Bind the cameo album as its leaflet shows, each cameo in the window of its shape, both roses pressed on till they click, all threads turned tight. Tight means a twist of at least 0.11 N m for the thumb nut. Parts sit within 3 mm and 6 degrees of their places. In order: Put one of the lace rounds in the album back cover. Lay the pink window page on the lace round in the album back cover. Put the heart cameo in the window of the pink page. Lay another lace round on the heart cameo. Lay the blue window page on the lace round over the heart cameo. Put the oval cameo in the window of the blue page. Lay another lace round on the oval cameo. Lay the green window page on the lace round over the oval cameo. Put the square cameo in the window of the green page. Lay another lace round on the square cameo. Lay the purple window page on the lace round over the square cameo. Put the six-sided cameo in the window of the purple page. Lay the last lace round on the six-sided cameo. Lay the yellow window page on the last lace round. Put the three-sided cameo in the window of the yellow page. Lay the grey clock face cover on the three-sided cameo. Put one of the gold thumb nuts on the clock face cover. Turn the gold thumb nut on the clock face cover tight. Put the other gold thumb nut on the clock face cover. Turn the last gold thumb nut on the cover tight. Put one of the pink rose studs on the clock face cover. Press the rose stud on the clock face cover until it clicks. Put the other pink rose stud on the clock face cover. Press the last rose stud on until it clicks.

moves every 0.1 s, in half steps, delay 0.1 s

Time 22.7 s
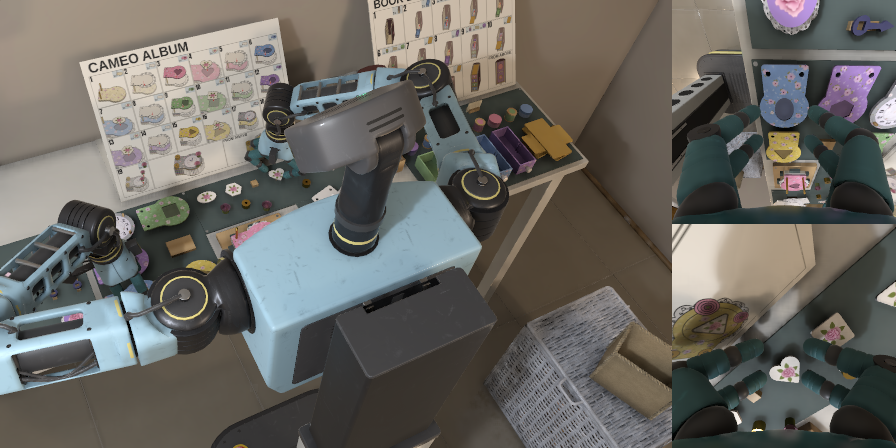C553 R502798506502600508597500476034t519475609i519525610m481525609r481475609e567710484 L437782417518598510454500589048t519532631i519468631m481468631r481532631e408707340

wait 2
Rt500512500i500489499m500488500r500512500
R502500499
hold
Rt500501498i500497498m500497498r500503498
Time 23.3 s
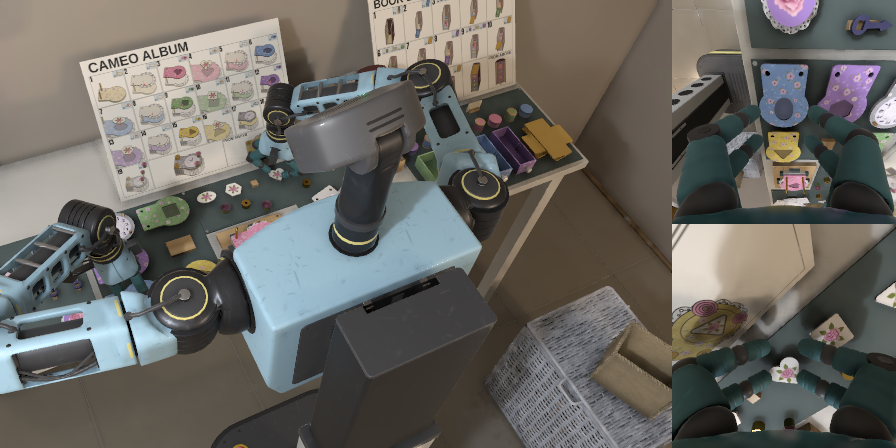C553 R502798506502600508597500476018t519483610i519518609m481518610r481482610e567710484 L437782417518598510454500589048t519532631i519468631m481468631r481532631e408707340

Rt500500497i500497497m500495495r500505495
Rt500499498
hold
R504498498
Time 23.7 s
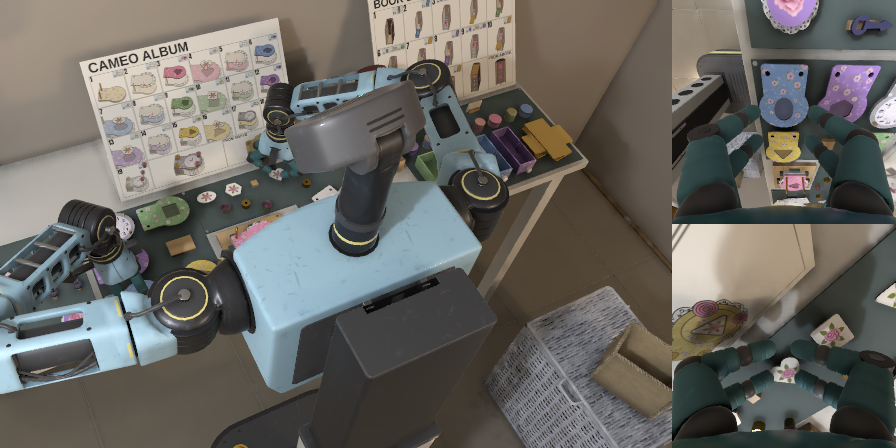C553 R502798506502600508597500476011t519486607i519513607m481518609r481482609e567710484 L437782417518598510454500589048t519532631i519468631m481468631r481532631e408707340

R504488494
R501478484
R498474461
R494476434
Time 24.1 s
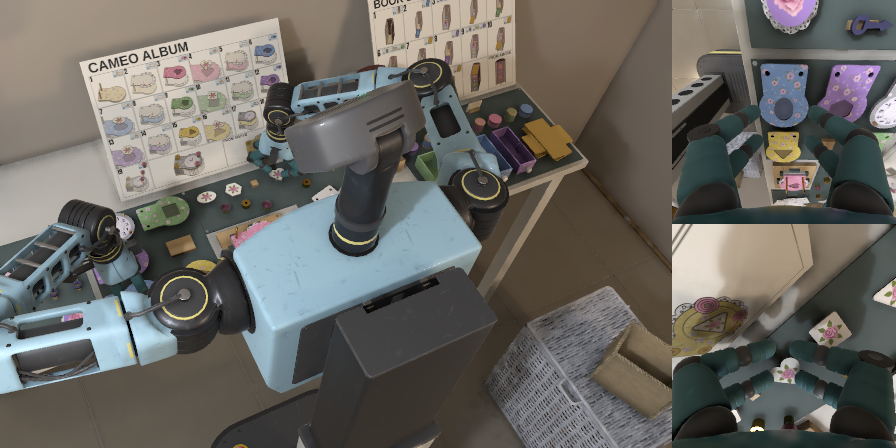C553 R502797506502600508597500476011t519485607i519512606m481518609r481482609e568709484 L437782417518598510454500589048t519532631i519468631m481468631r481532631e408707340

R490480409
R489484394
R489486394
R492490403499500498500
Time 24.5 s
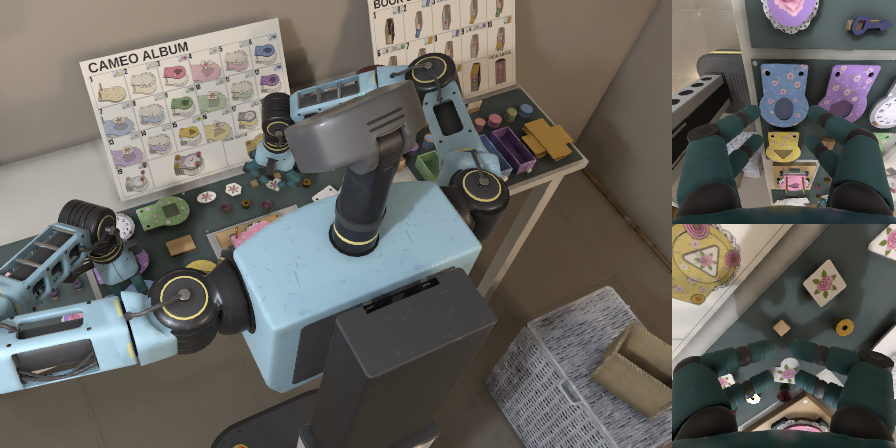C553 R500793493502600509597500476011t519485607i519512606m481518609r481482609e569706484 L437782417518598510454500589048t519532631i519468631m481468631r481532631e408707340

R496492424
R497494445
R499496467
hold
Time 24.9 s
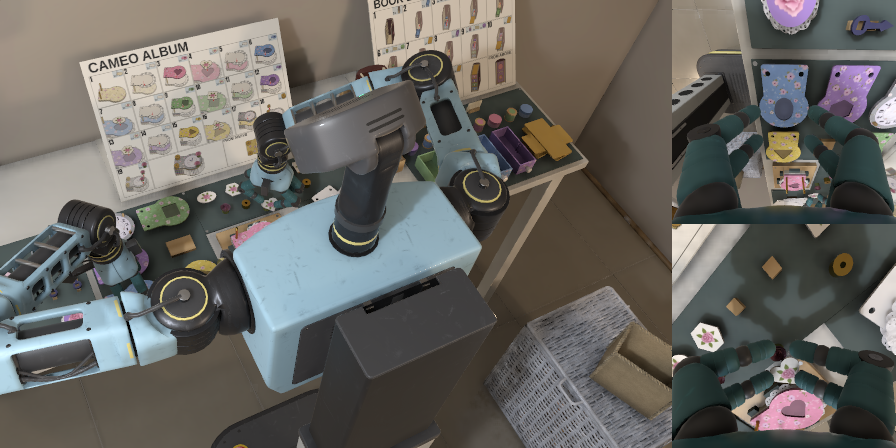C553 R499792479502600509597500476011t519485607i519512606m481518609r481482609e566705484 L437782417518598510454500589048t519532631i519468631m481468631r481532631e408707340

hold
hold
hold
hold
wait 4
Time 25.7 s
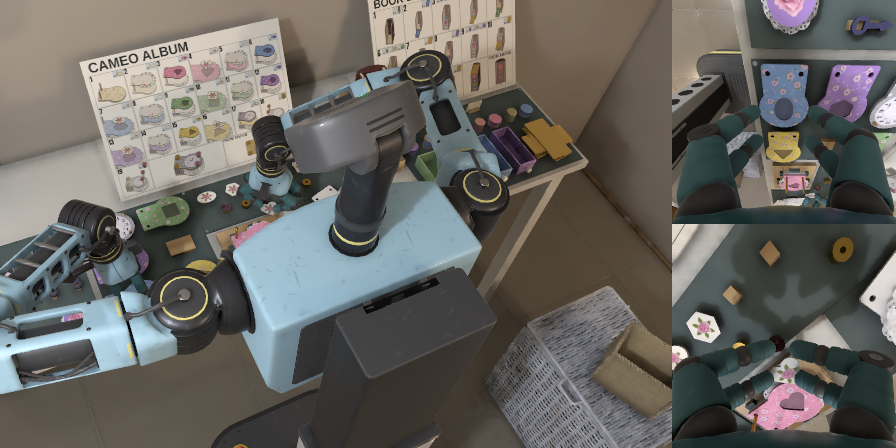C553 R499792477503600508597499476011t519485607i519512606m481518609r481482609e566705484 L437782417518598510454500589048t519532631i519468631m481468631r481532631e408707340

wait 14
R503500492
R501500484
R499502471
R498502461499500498500
R498504447
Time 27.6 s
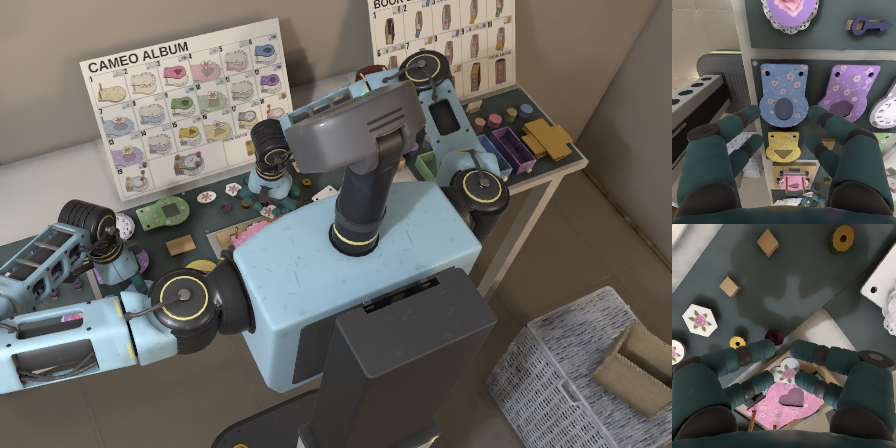C553 R498792474503600508597499476011t519485607i519512606m481518609r481482609e565705484 L437782417518598510454500589048t519532631i519468631m481468631r481532631e408707340

R497504441500498500500
R498506443
R497508450498498501500
R500510464
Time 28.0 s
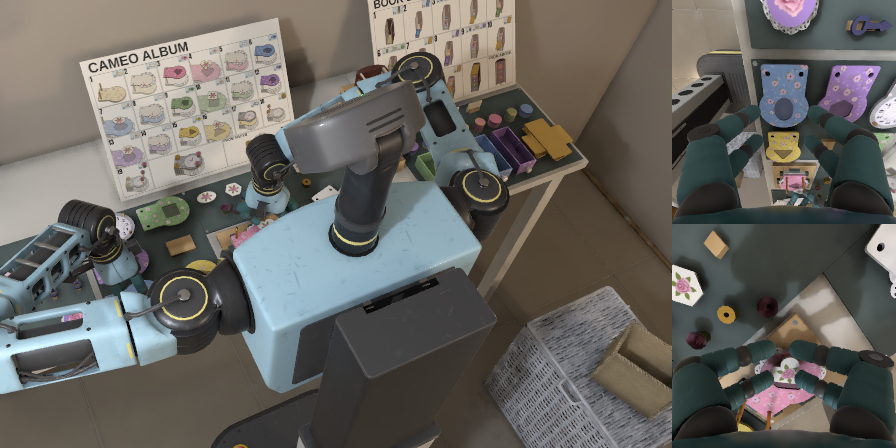C553 R498793465503600509597499477011t519485607i519512606m481518609r481482609e562706483 L437782417518598510454500589048t519532631i519468631m481468631r481532631e408707340

R500512478
R502510490
hold
hold
